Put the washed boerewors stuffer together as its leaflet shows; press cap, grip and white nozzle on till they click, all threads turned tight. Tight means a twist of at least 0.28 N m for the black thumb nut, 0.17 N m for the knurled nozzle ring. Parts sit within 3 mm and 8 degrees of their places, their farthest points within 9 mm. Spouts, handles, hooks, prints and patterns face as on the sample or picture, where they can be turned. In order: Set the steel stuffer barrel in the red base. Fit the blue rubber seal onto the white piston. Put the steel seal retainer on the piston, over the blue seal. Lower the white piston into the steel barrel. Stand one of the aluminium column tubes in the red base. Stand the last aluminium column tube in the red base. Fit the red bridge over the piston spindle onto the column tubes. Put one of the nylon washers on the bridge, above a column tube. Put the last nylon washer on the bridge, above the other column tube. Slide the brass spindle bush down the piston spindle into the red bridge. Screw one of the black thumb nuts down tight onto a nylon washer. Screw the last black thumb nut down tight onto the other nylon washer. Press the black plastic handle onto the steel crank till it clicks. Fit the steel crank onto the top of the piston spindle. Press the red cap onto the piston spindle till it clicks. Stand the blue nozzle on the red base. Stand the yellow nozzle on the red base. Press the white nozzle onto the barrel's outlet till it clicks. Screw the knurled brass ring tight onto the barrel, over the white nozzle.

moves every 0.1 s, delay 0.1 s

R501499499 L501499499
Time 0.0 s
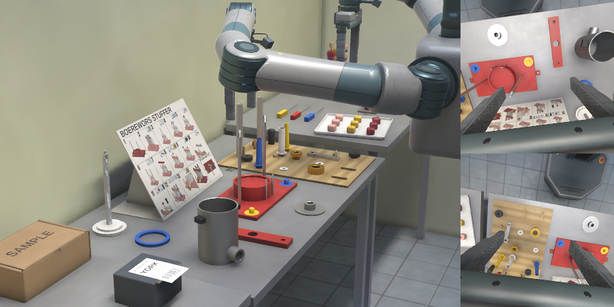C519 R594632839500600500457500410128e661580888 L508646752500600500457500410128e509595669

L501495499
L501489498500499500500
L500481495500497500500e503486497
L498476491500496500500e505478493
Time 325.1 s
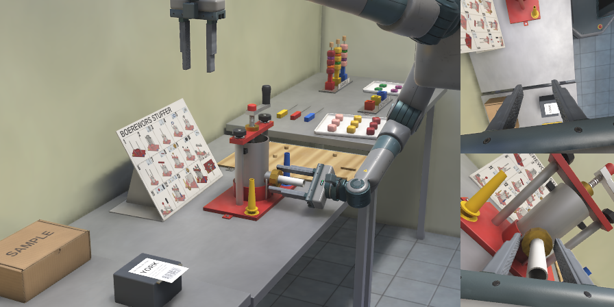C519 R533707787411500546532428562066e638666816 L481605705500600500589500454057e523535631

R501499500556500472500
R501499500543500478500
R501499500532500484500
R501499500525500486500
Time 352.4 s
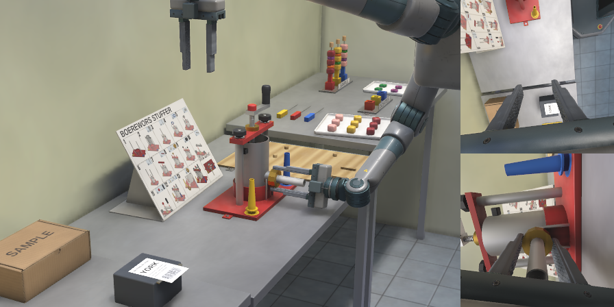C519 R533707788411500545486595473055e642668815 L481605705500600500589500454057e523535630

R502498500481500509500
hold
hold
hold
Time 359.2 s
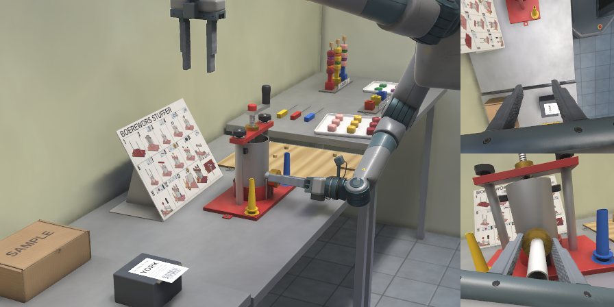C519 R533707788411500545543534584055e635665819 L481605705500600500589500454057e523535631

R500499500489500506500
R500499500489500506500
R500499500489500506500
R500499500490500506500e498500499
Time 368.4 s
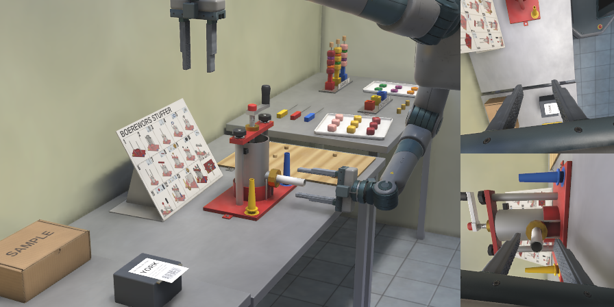C519 R553708779410501543494599484066e653670815 L481605705500600500589500454057e523535631

R531499486
R522499490
R513499495
hold
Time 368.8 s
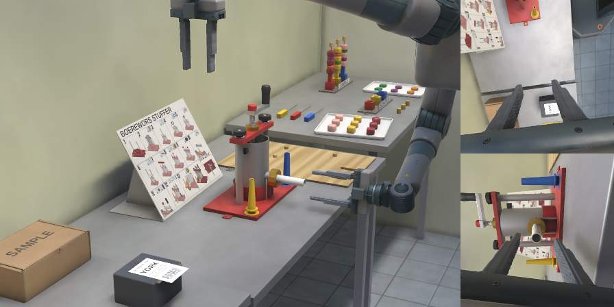C519 R562708774410501543493599484066e659671813 L481605705500600500589500454057e523535631

hold
hold
hold
hold
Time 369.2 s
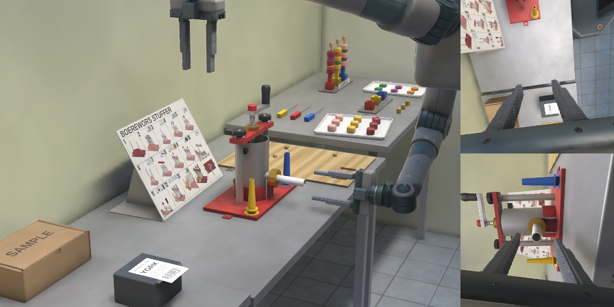C519 R563707774410501543493599484066e660671813 L481605705500600500589500454057e523535631

hold
hold
hold
hold
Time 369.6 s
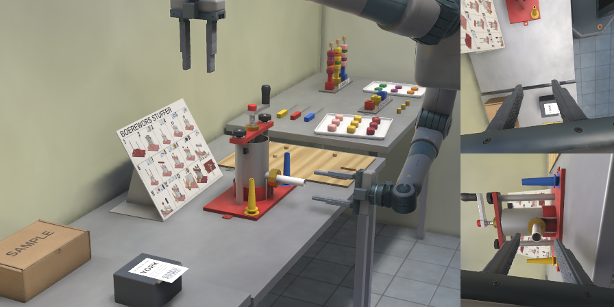C519 R563707774410501543493599484066e660671813 L481605705500600500589500454057e523535631

done
